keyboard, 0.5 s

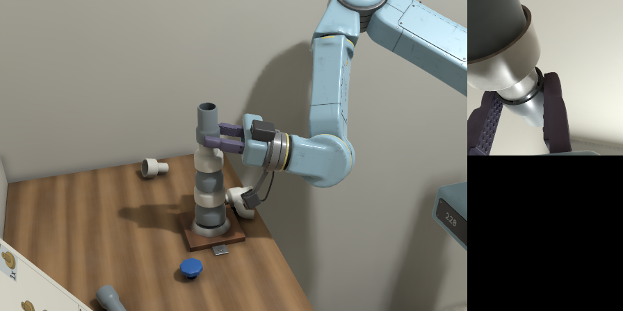R -36 427 744, -98 -22 -5, 4 2 -100, 37. Base. Camera 625, 0 52 85, 100 0 0

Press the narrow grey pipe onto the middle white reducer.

> d2 f25 k1 l1 x10
